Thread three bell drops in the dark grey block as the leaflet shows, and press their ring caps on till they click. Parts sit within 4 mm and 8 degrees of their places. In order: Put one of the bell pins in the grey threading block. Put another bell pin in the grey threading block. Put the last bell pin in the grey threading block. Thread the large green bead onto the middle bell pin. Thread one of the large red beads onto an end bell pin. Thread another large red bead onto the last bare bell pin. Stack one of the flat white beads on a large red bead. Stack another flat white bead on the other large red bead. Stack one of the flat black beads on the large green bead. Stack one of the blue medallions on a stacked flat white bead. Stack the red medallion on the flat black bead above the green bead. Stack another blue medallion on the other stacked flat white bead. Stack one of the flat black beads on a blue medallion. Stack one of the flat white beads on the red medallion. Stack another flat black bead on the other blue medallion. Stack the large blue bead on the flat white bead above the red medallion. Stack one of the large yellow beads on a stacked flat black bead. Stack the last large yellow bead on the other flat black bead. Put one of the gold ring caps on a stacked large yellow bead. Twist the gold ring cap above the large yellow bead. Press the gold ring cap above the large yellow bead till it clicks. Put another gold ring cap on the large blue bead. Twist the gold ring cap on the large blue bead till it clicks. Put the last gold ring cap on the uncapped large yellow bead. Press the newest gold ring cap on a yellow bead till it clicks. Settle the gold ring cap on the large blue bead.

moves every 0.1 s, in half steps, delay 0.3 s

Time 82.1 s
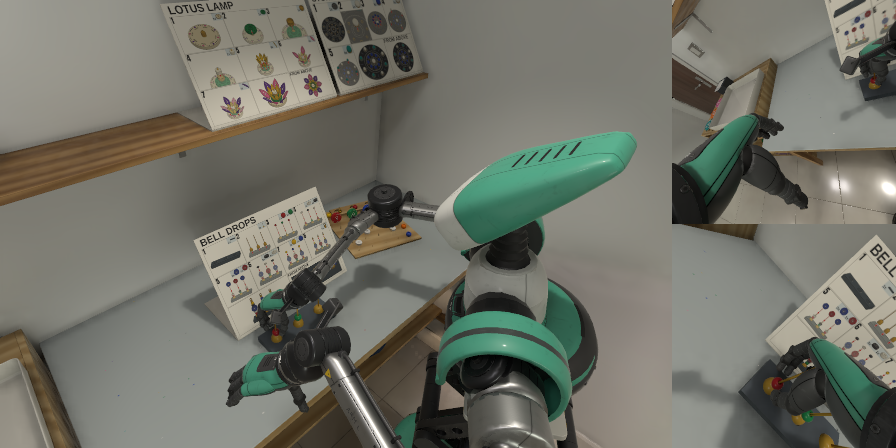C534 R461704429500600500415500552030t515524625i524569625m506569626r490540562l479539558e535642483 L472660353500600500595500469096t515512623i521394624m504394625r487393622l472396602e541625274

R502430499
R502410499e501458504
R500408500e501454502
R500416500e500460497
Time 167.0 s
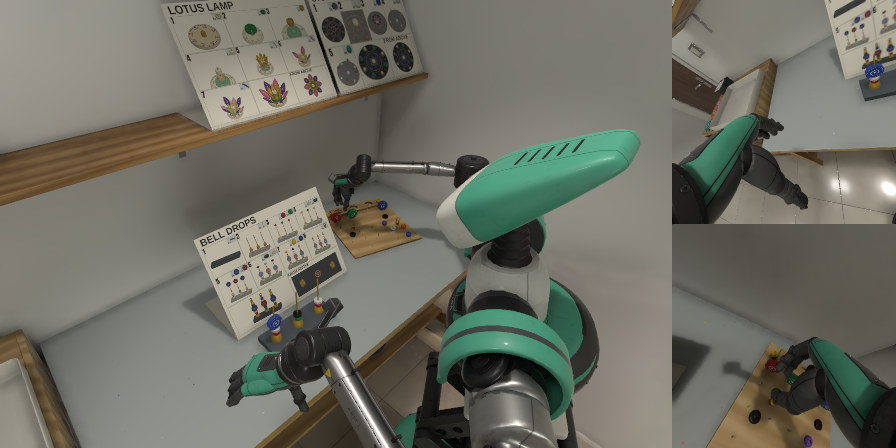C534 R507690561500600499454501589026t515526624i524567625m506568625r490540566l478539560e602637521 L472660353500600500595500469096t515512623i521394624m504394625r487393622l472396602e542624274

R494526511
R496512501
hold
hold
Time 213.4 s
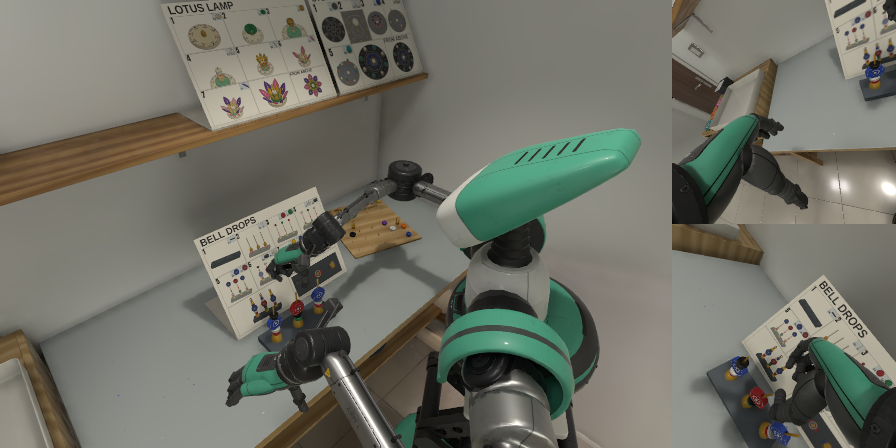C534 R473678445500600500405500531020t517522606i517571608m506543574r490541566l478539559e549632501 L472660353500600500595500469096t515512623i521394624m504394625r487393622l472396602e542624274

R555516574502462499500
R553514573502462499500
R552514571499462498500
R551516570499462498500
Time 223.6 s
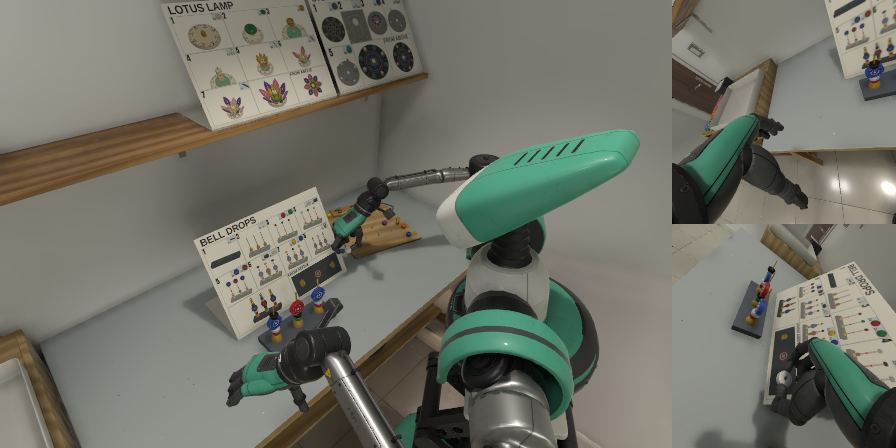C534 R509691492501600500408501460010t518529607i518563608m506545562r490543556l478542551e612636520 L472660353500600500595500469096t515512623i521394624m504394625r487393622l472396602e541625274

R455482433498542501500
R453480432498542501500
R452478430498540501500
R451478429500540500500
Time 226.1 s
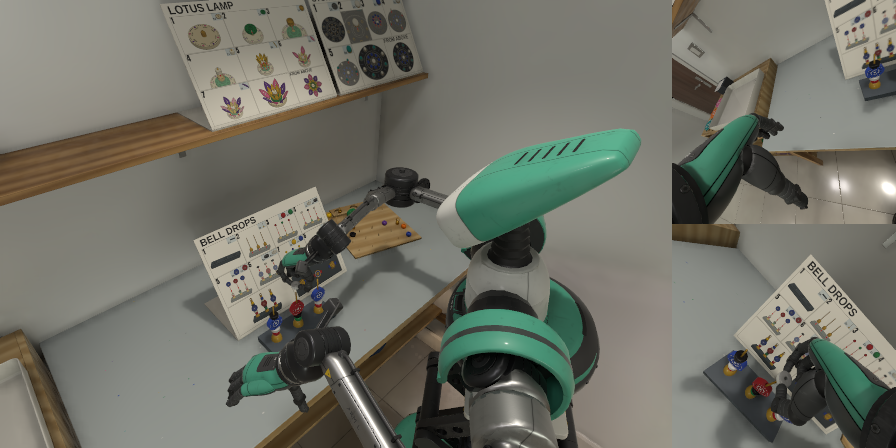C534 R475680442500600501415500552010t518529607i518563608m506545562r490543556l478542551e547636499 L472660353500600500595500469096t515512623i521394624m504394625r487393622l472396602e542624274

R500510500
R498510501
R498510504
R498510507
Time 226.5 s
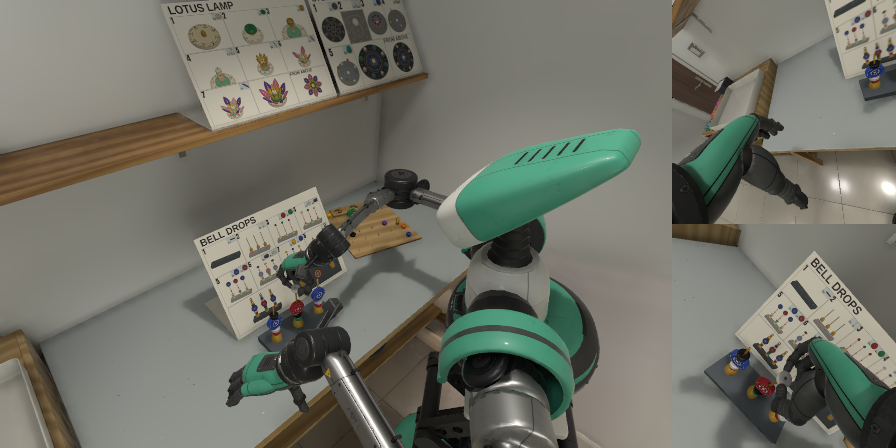C534 R475683442500600501415500552010t518529607i518563608m506545562r490543556l478542551e547637499 L472660353500600500595500469096t515512623i521394624m504394625r487393622l472396602e542624274

R500510506
R501510502
R502510499
hold
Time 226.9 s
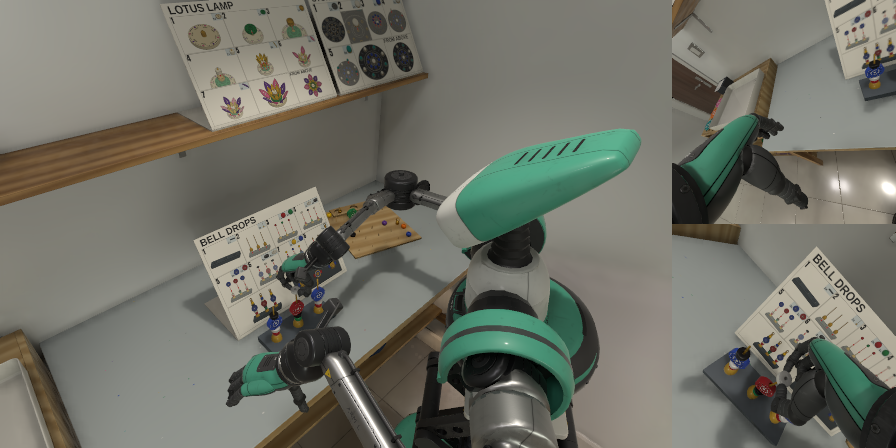C534 R475685443500600501415500552010t518529607i518563608m506545562r490543556l478542551e547638499 L472660353500600500595500469096t515512623i521394624m504394625r487393622l472396602e542624274

hold
hold
R500516500
R500530500t499504497
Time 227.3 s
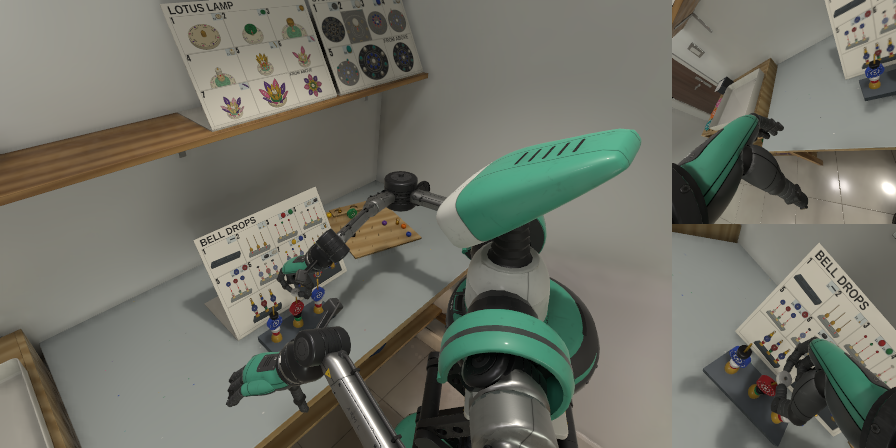C534 R475687442500600501415500552010t518529607i518563608m506545562r490543556l478542551e547639499 L472660353500600500595500469096t515512623i521394624m504394625r487393622l472396602e542624274

R500534500
R500528500
R500518500
hold
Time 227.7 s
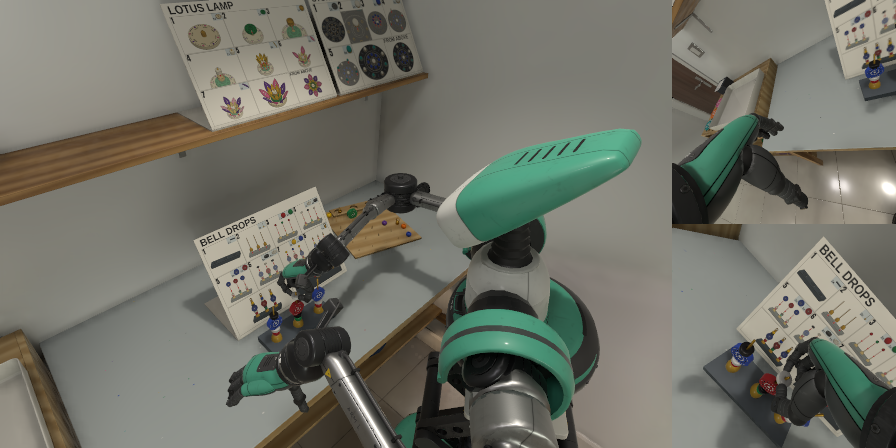C534 R475691442500600501415500552010t517529607i518563608m506545562r490543556l478542551e547641499 L472660353500600500595500469096t515512623i521394624m504394625r487393622l472396602e542624274

hold
hold
Rt500502499i500496499
Rt500499500i500499500
Ri500501500
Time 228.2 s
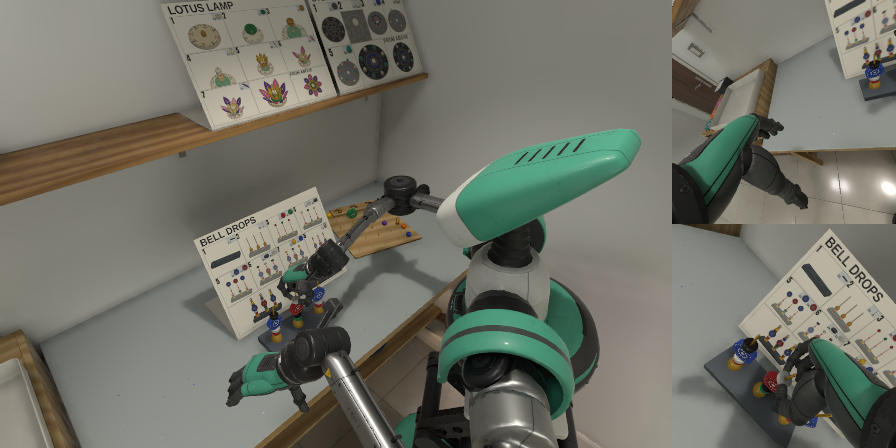C534 R475694442500600501415500552010t517529607i518563608m506545562r490543556l478542551e547643499 L472660353500600500595500469096t515512623i521394624m504394625r487393622l472396602e542624274

Rt500498500i500502500
Rt500498500i500502499
Rt500497500i500503499
Rt499494500i499507500m500499504r500500503l500498503
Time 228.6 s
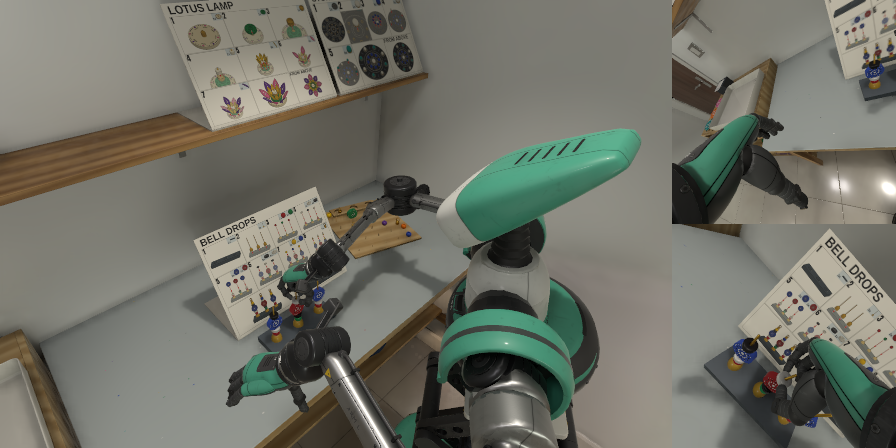C534 R475694442500600501415500552011t517528607i518564609m506545562r490543556l478542551e547643499 L472660353500600500595500469096t515512623i521394624m504394625r487393622l472396602e542624274

Rt499496500i499506500m500498507r500499503l500499503
Rm500499508r500498507l501498506
Rm500499507r500499504l501500504
R500488500t501500500m500500505r500499503l500500503
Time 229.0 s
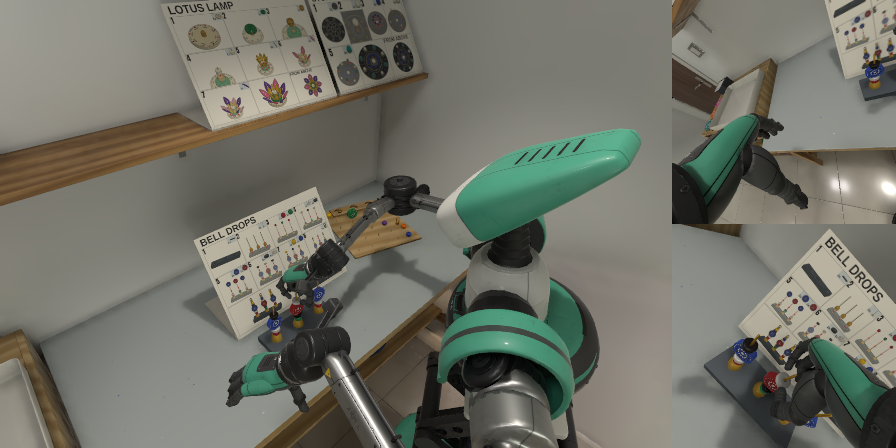C534 R475694442500600501415500552018t517523607i517570608m506544564r490542557l478541552e547643499 L472660353500600500595500469096t515512623i521394624m504394625r487393622l472396602e542624274

R500468500r500500502l500500502e498480504
R501450502r500500502e500472506
R504442505500498500500m500500501r500500502e505474509
R513446521500490500500r500500502l500500501e524478524
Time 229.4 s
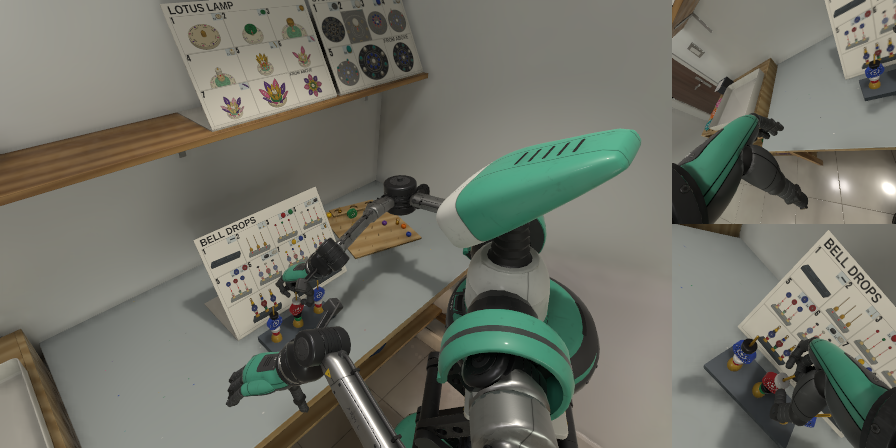C534 R475692442500600500415500552020t516522607i517572608m506543573r490541562l478540557e547642499 L472660353500600500595500469096t515512623i521394624m504394625r487393622l472396602e542624274

R530462546500478500500e555484548
R542478569500470500500
R547490581500464500500r500500501l501499501
R551500583499462498500
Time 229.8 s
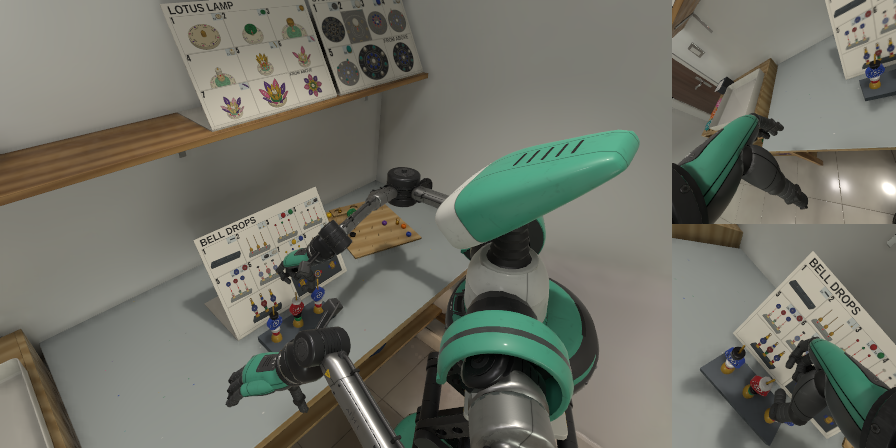C534 R477681445500600500412500548020t517522607i517572608m506543574r490541565l478540559e549637501 L472660353500600500595500469096t515512623i521394624m504394625r487393622l472396602e541625274

R550500581500460500500
R549500580502460499500
R547500581502462499500
R548500583500462500500
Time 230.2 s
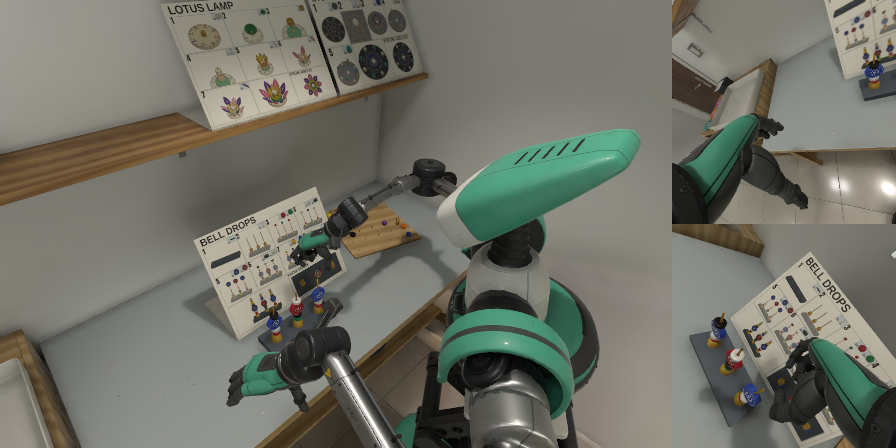C534 R486680462500600500403500523020t517522607i517572608m506543574r490541566l479539560e569636515 L472660353500600500595500469096t515512623i521394624m504394625r487393622l472396602e542624274

R548502583500460500500
R547504584500460500500
R544506584502462499500
R543510585502462499500
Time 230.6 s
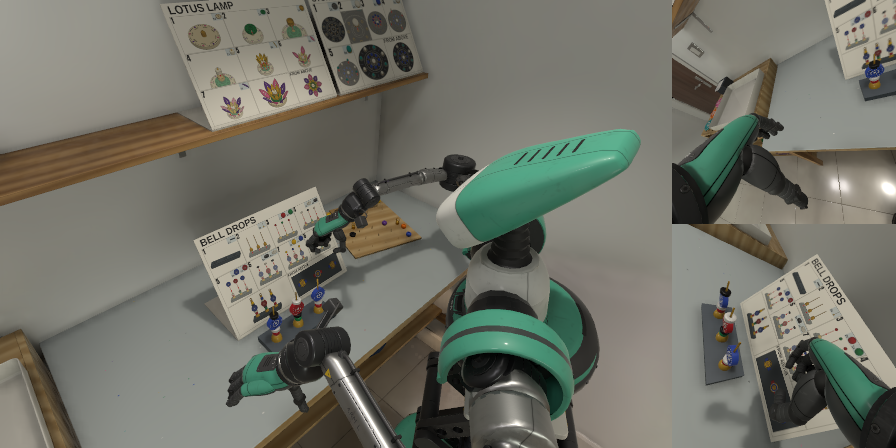C534 R496680479500600500400500495020t517522607i517572608m506543574r490541566l479539560e593636521 L472660353500600500595500469096t515512623i521394624m504394625r487393622l472396602e542624274

R540514588502460499500
R538516589500460500500
R535520589500460500500
R532524591502460499500
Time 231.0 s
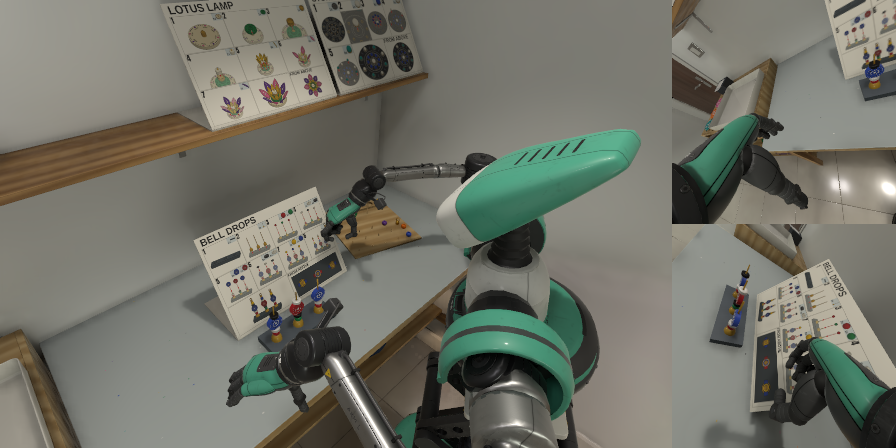C534 R505681497500600500406500467020t517522607i517572608m506543574r490541566l479539560e609635521 L472660353500600500595500469096t515512623i521394624m504394625r487393622l472396602e542624274

R528530593502460499500
R522538592502460499500
R517546595502460499500
R511550597502460499500e432514507
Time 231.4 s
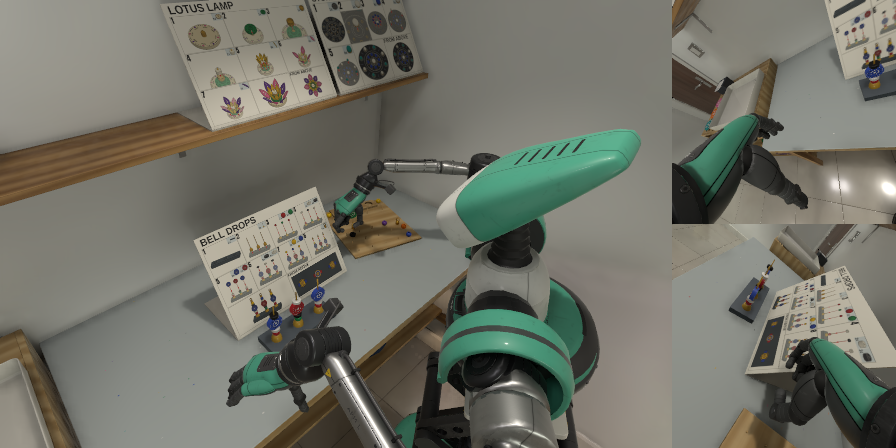C534 R512686516500600500419499442020t517522607i517572608m506543574r490541566l479539560e613635520 L472660353500600500595500469096t515512623i521394624m504394625r487393622l472396602e542624274

R509554598502462499500
R507556593502464499500
R508564578503468497500
R506558556503478497500
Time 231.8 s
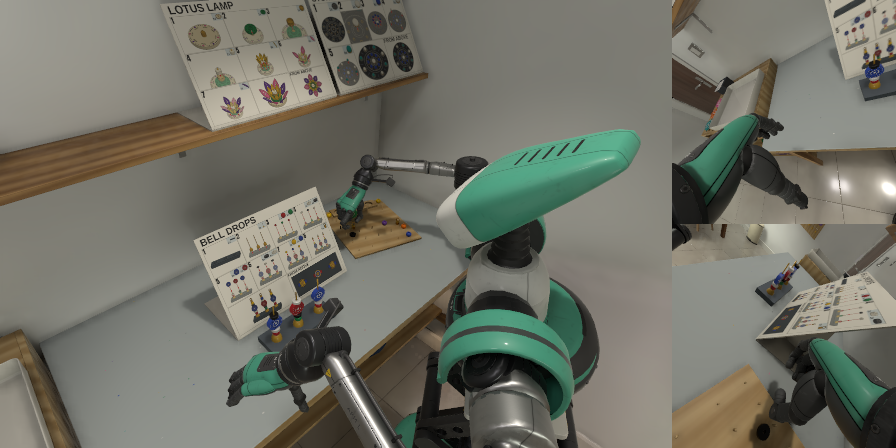C534 R515696536500600499439499421020t517522607i517572608m506543574r490541566l479539560e604638521 L472660353500600500595500469096t515512623i521394624m504394625r487393622l472396602e542624274

R502546530502488499500
R501528513
R501512504503498500500
hold
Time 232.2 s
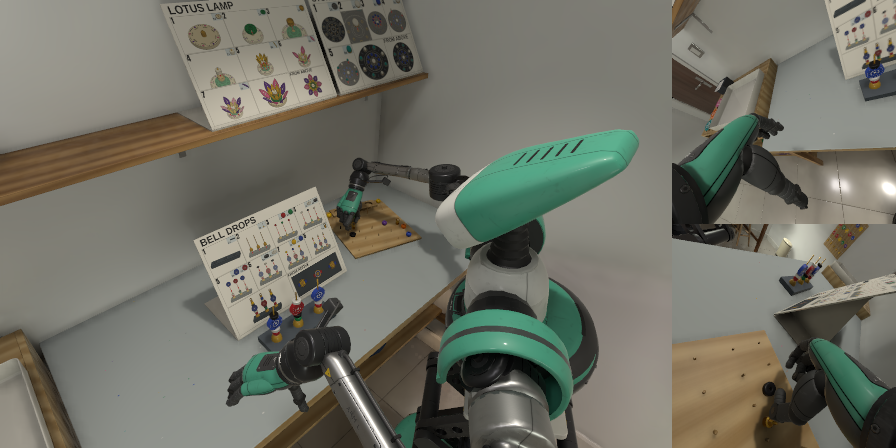C534 R517707550500600499455499411020t517522607i517572608m506543574r490541566l479539560e584643519 L472660353500600500595500469096t515512623i521394624m504394625r487393622l472396602e542625274

R500500500
hold
hold
R500502500
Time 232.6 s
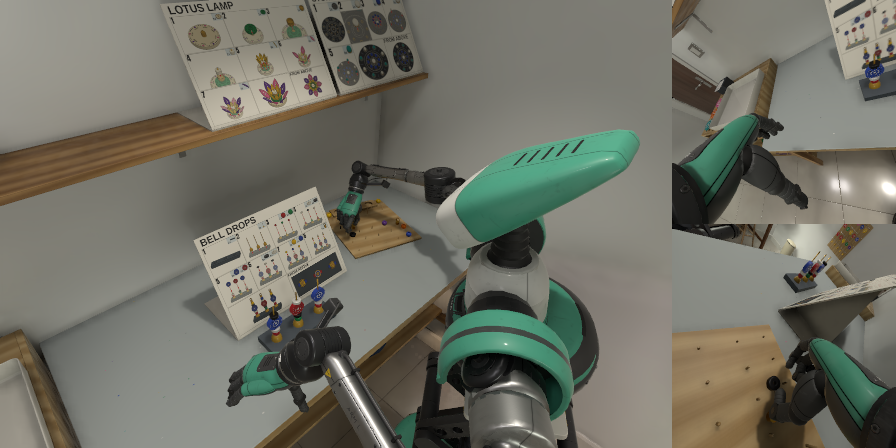C534 R516710551500600500456500410020t517522607i517572608m506543574r490541566l479539560e581645518 L472660353500600500595500469096t515512623i521394624m504394625r487393622l472396602e541625274

R500506500
R500510500
R500512500
R500512500
R500512500
R501510502
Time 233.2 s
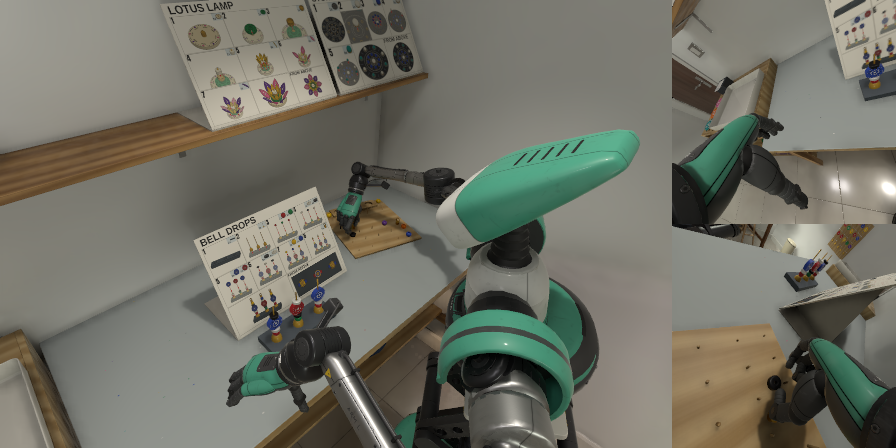C534 R516711551500600500456500410020t517522607i517572608m506543574r490541566l479539560e580646518 L472660353500600500595500469096t515512623i521394624m504394625r487393622l472396602e541625274

R501510502
R500512500
R499512498
R500512500
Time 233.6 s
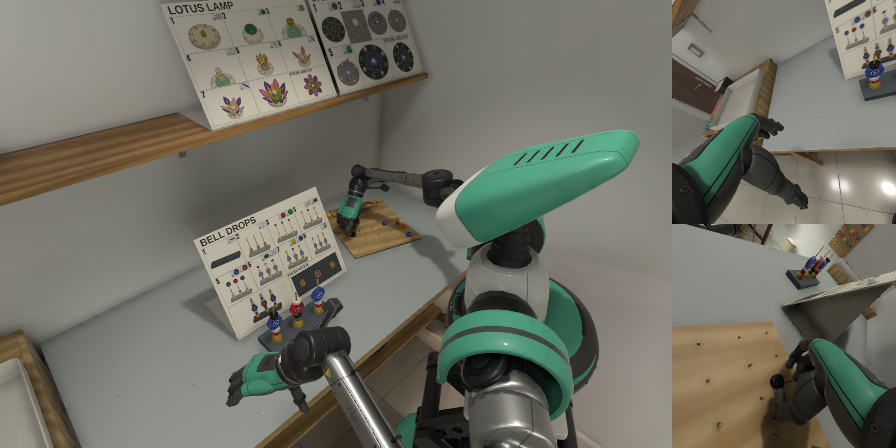C534 R516714551500600500456500410020t517522607i517572608m506543574r490541566l479539560e579647517 L472660353500600500595500469096t515512623i521394624m504394625r487393622l472396602e541625274

R500510500
R502512499
R500510500
R500508500
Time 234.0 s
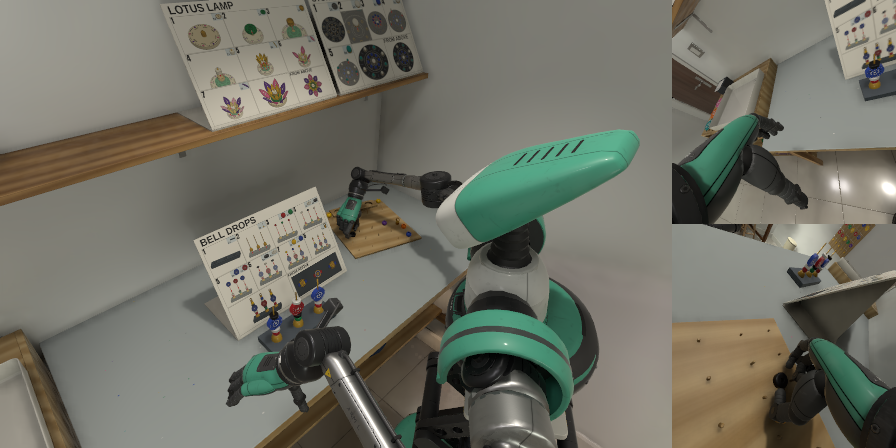C534 R516716551500600500456500410020t517522607i517572608m506543574r490541566l479539560e578648517 L472660353500600500595500469096t515512623i521394624m504394625r487393622l472396602e541625274

R500506500
R500500500
hold
hold
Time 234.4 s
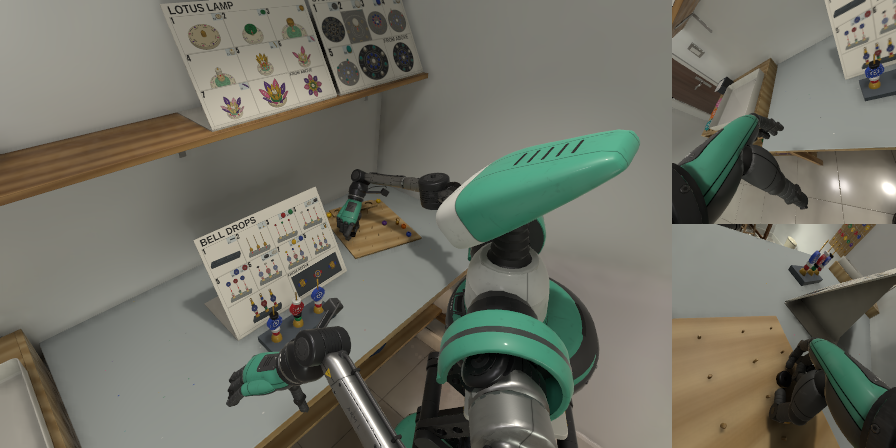C534 R516718551500600500456500410020t517522607i517572608m506543574r490541566l479539560e577649516 L472660353500600500595500469096t515512623i521394624m504394625r487393622l472396602e541625274

hold
hold
hold
hold
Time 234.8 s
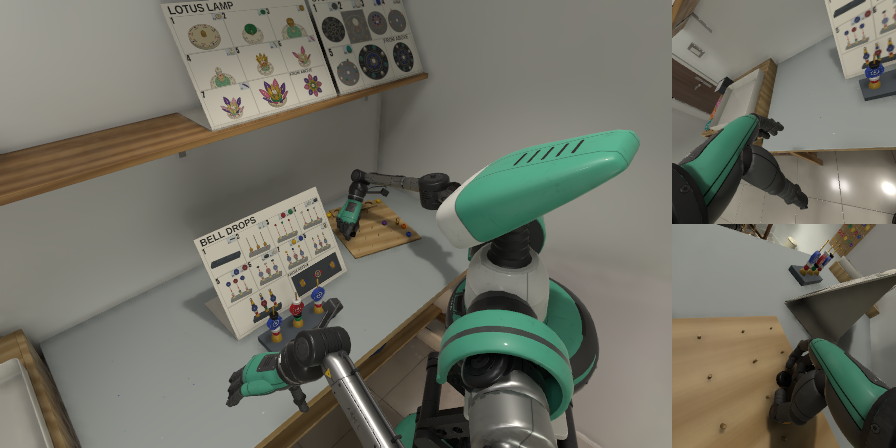C534 R516718551500600500456500410020t517522607i517572607m506543574r490541566l479539560e577649516 L472660353500600500595500469096t515512623i521394624m504394625r487393622l472396602e541625274

Rt500505499i500495500
hold
Rt500504500
Rt500502500i500495500
hold
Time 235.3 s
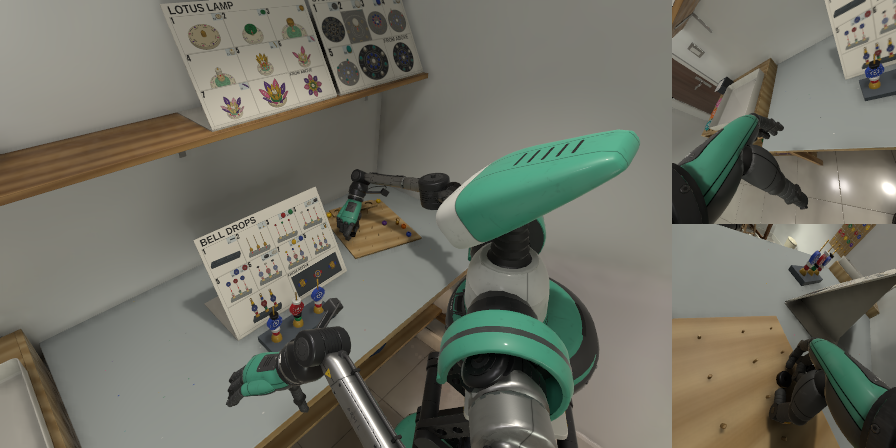C534 R516718551500600500456500410019t517523607i517571608m506543574r490541566l479539560e577649516 L472660353500600500595500469096t515512623i521394624m504394625r487393622l472396602e541625274

Rt500502500i500495500
Rt500499500i500499500
Rt500501499i500498499m500500499r500500499l500500499
Rt501504498i501496498m500500497r500500497l500500497
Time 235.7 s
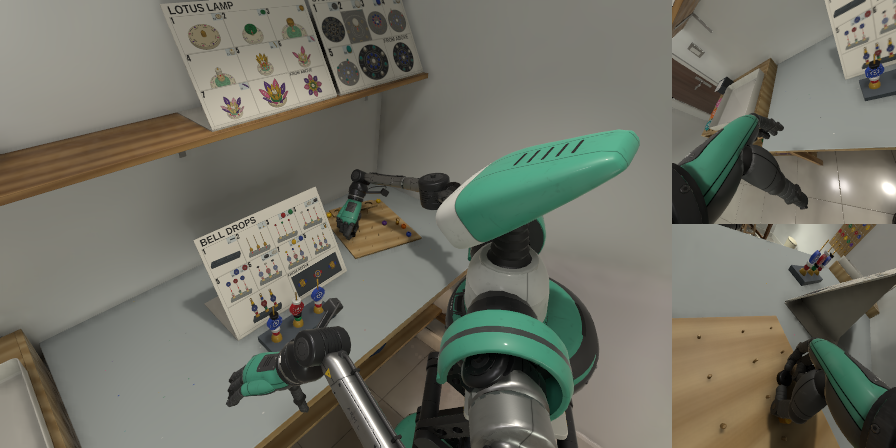C534 R516718551500600500456500410012t517527606i517565608m506543574r490541566l479539560e577649516 L472660353500600500595500469096t515512623i521394624m504394625r487393622l472396602e541625274

Rl501500497
Rt501505498i501495498m500500497r500500497
Rt500505499m500500497r500500497l501501497
Ri501494498m500500497
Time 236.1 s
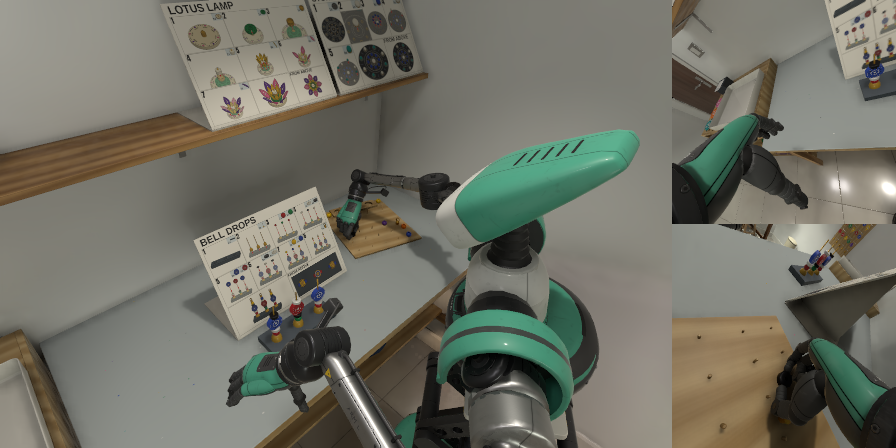C534 R516719551500600500456500410010t517528606i518563607m506543573r490540565l479539559e577649516 L472660353500600500595500469096t515512623i521394624m504394625r487393622l472396602e541625274

Rm500500497r500500497
Rm500500497r500500497l500500498
R502486499
R502468496500502500500m500500497r500501497l500500498
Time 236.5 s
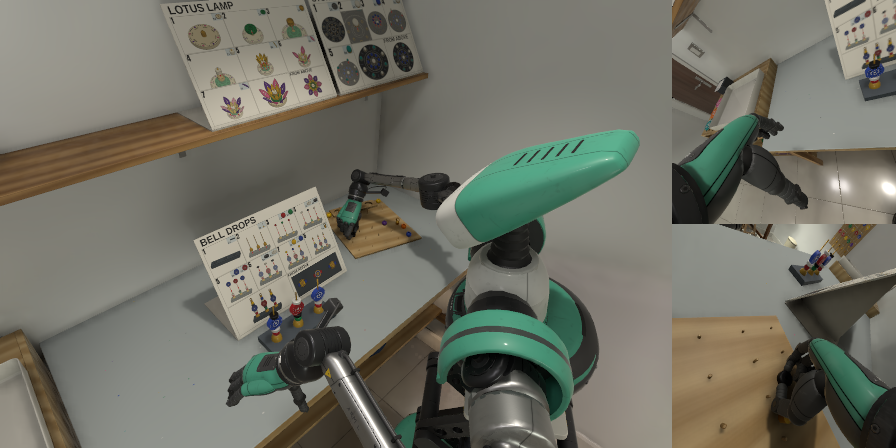C534 R516719551500600500456500410009t518529606i518563607m506543569r490540561l479540555e577649516 L472660353500600500595500469096t515512623i521394624m504394625r487393622l472396602e541625274

R498452483500510500500
R498444462500518500500
R498442443500526500500m500501498r499501499l500501499
R499444429498532501500
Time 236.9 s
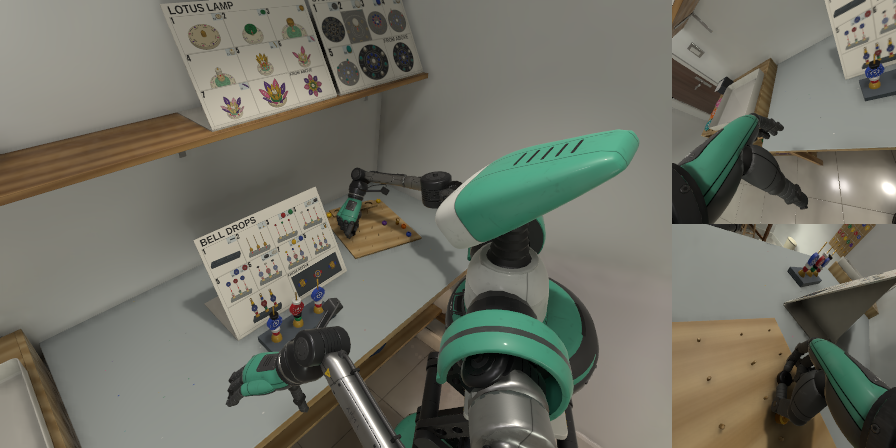C534 R516716551500600500456500410008t517530607i518563608m506543566r490540558l479540553e579648517 L472660353500600500595500469096t515512623i521394624m504394625r487393622l472396602e541625274

R497446420498538501500
R497448418498538501500m500501499r500501499l500501499
R497450418498538501500
R495452419498538501500
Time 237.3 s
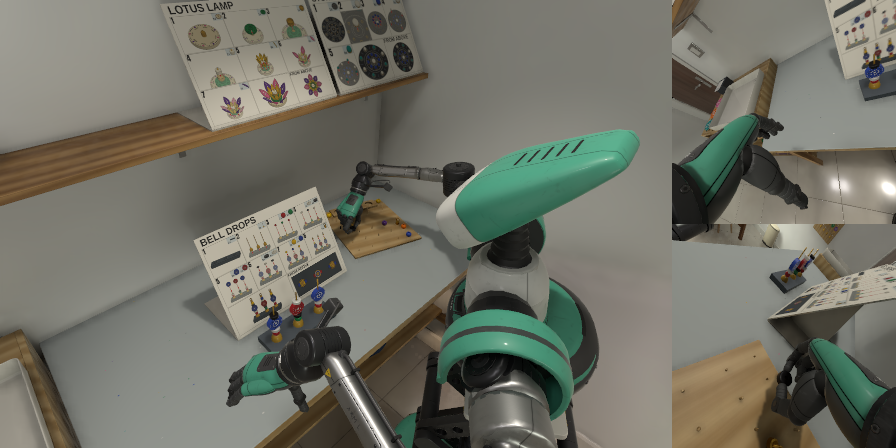C534 R516704540500600501441501419009t517530607i518563608m506544563r490542557l479541551e598641521 L472660353500600500595500469096t515512623i521394624m504394625r487393622l472396602e541625274

R491454420497538503500
R487460421497538503500
R484466421498538501500
R480470422497538500500
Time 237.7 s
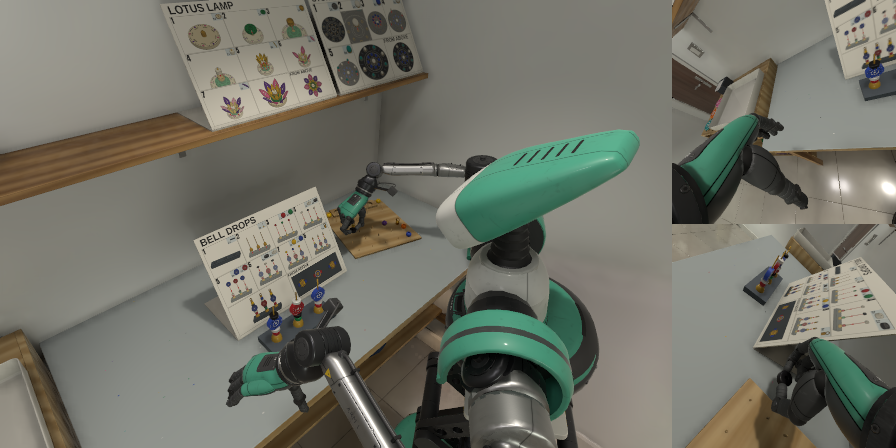C534 R515694523501600501421501438009t517530607i518563608m506545562r490542556l478542551e613636520 L472660353500600500595500469096t515512623i521394624m504394625r487393622l472396602e541625274

R478472423497538500500
R475476423498538501500
R472480423498538501500
R469482426497538500500
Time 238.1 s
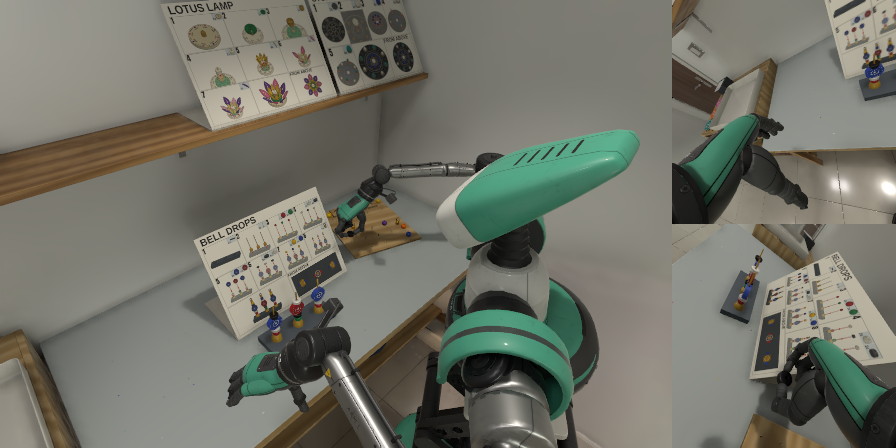C534 R512687507500600500407500462009t517530607i518563608m506545562r490542556l478542551e617634519 L472660353500600500595500469096t515512623i521394624m504394625r487393622l472396602e541625274

R468484427497538500500
R468486427500538500500e427504508
R466488428498538501500e418504503
R465488430498540501500
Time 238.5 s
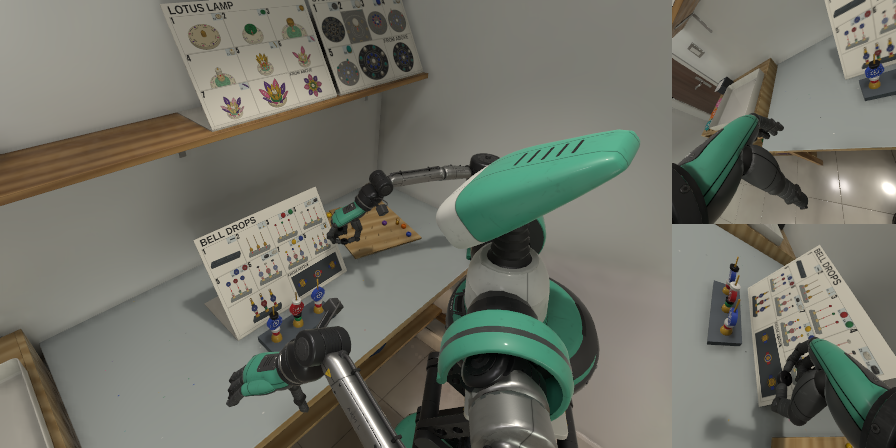C534 R507682491500600500401500489009t517530607i518563608m506545562r490542556l478542551e611635520 L472660353500600500595500469096t515512623i521394624m504394625r487393622l472396602e541625274

R464492428498540501500
R461494428500538500500
R462494429500536500500
R465496435500534500500e392502465
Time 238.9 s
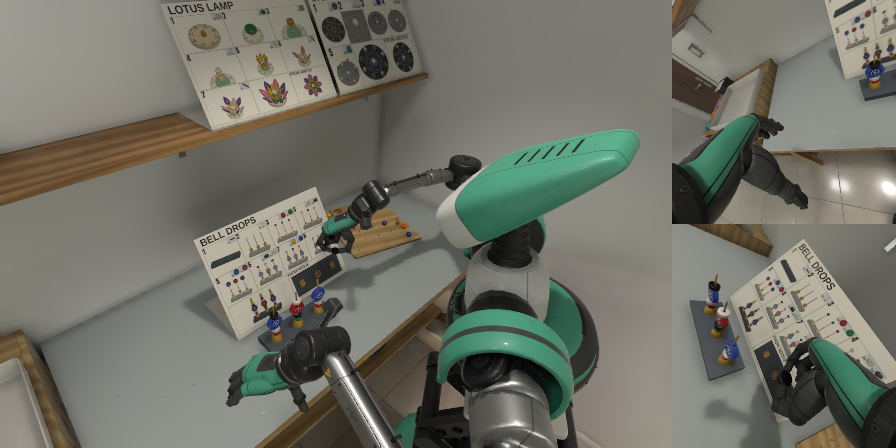C534 R500680476500600499401500517009t517530607i518563608m506545562r490542556l478542551e595637521 L472660353500600500595500469096t515512623i521394624m504394625r487393622l472396602e542624274

R470496444500530500500e409498463
R477498459500522500500e433498469
R486498475500512500500
R496502490500506500500
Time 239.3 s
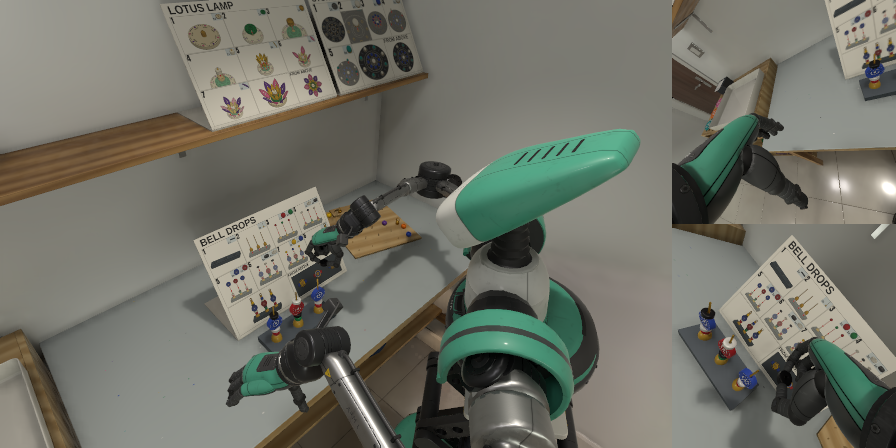C534 R492679461500600500409500542009t517530607i518563608m506545562r490542556l478542551e572639516 L472660353500600500595500469096t515512623i521394624m504394625r487393622l472396602e541625274

hold
hold
R500500500
hold
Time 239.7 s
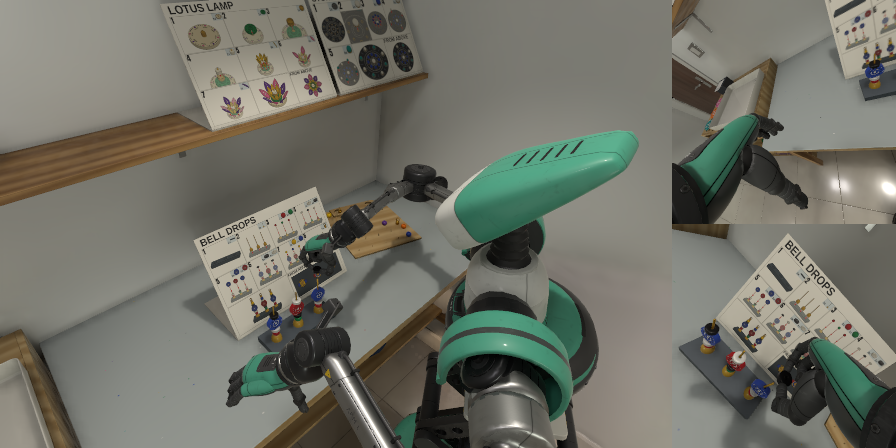C534 R489679455500600500415500552009t517530607i518563608m506545562r490542556l478542551e562639511 L472660353500600500595500469096t515512623i521394624m504394625r487393622l472396602e541625274

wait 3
R500504500
R500508497
R500512497
R502512496
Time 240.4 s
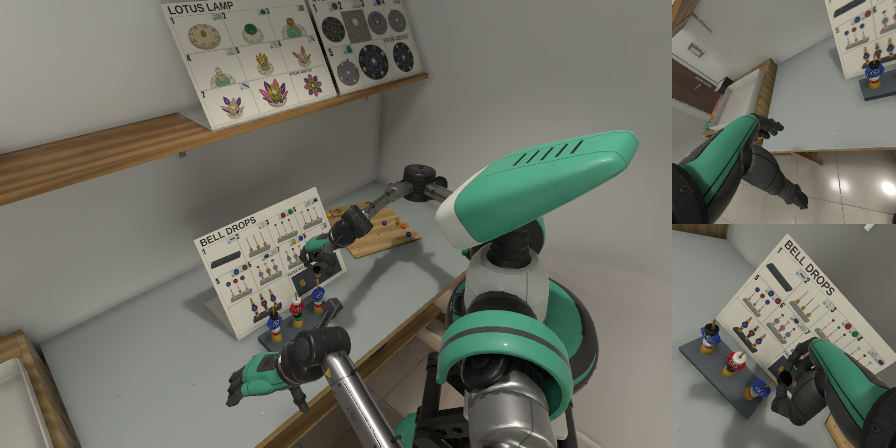C534 R489679455500600500415500552009t517530607i518563608m506545562r490542556l478542551e562639511 L472660353500600500595500469096t515512623i521394624m504394625r487393622l472396602e541625274

R502512499
R502510499
R502510499
R500512497
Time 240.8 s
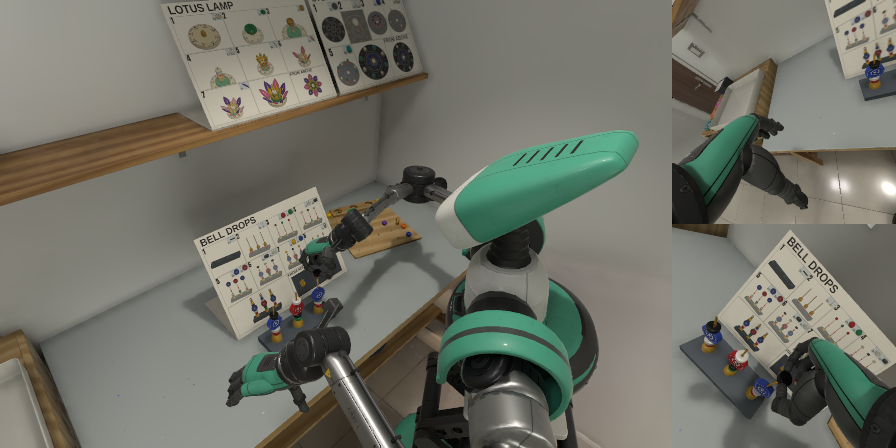C534 R489681455500600500415500552009t517530607i518563608m506545562r490542556l478542551e562640511 L472660353500600500595500469096t515512623i521394624m504394625r487393622l472396602e541625274

R500512500
R498510504
R498510507
R500510506
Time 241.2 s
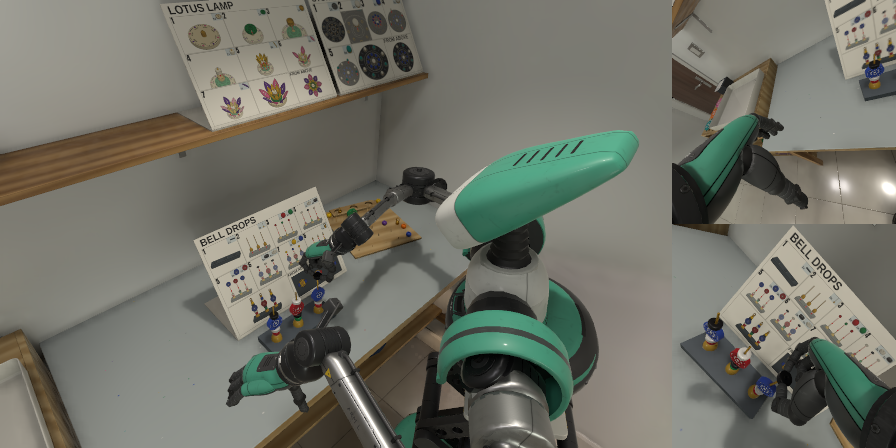C534 R489684454500600500415500552009t517530607i518563608m506545562r490542556l478542551e562641511 L472660353500600500595500469096t515512623i521394624m504394625r487393622l472396602e541625274

R501510502
R500510500
hold
hold
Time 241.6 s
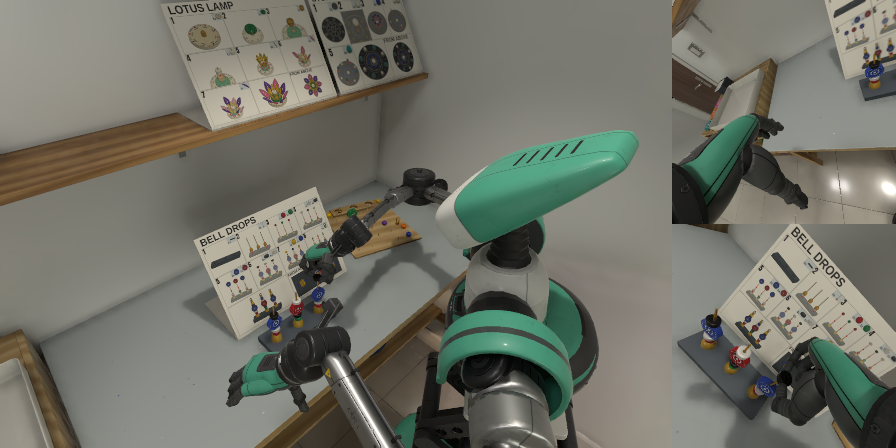C534 R489686455500600500415500552009t517530607i518563608m506545562r490542556l478542551e563642511 L472660353500600500595500469096t515512623i521394624m504394625r487393622l472396602e541625274

hold
R502516499
R500532497
R500536497
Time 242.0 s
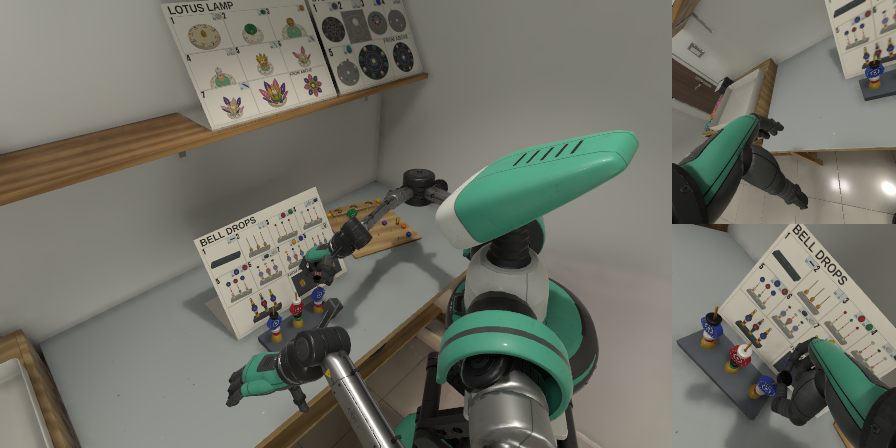C534 R489687455500600500415500552009t517530607i518563608m506545562r490542556l478542551e563643511 L472660353500600500595500469096t515512623i521394624m504394625r487393622l472396602e541625274

R500528500
R501516502
hold
hold
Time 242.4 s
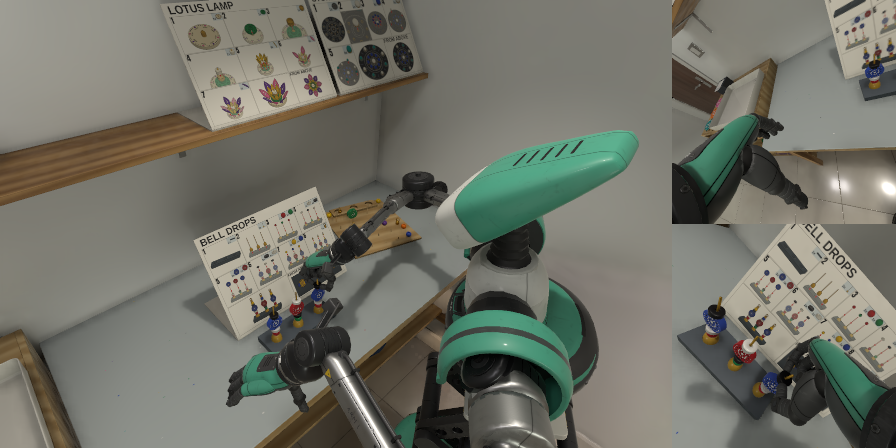C534 R489693455500600500415500552009t517530607i518563608m506545562r490542556l478542551e563645511 L472660353500600500595500469096t515512623i521394624m504394625r487393622l472396602e541625274

hold
Rt501502499i500497499
Rt499500500i500499500
Rt500499500i500501500
Rt499498500i500501500
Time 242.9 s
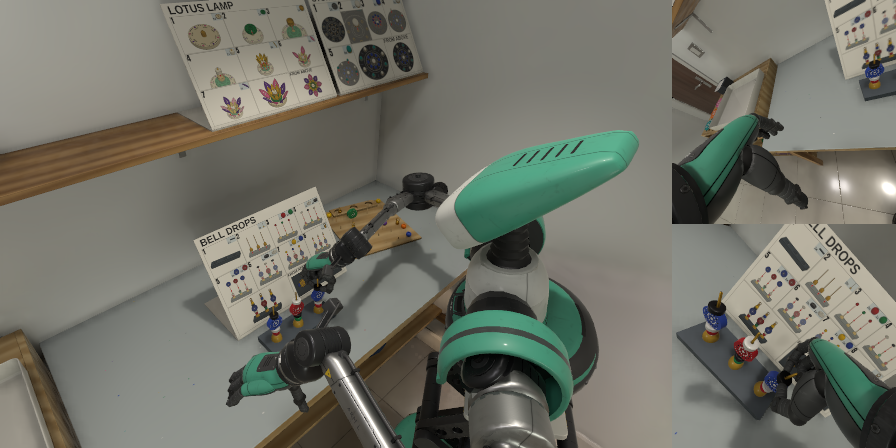C534 R489694455500600500415500552009t517530607i518563608m506545562r490542556l478542551e563646511 L472660353500600500595500469096t515512623i521394624m504394625r487393622l472396602e541625274

Rt500497500i500502499
Rt500497501i500503500
Rt499493501i499507500m500499504r500500503l500499503
Rt499496500m500498507r500499503
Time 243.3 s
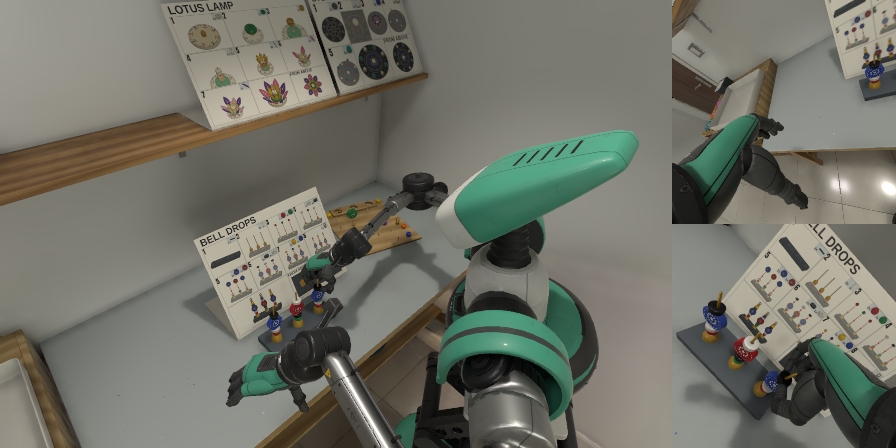C534 R489694455500600500415500552012t517528607i518565608m506545562r490542556l478542551e563646511 L472660353500600500595500469096t515512623i521394624m504394625r487393622l472396602e541625274

Rt500497499m500499508r500498507l501498506
Rt500500499m500499507r500499504l500499503
R500488500m500500505r500499503
R500470500r500500502l500500502
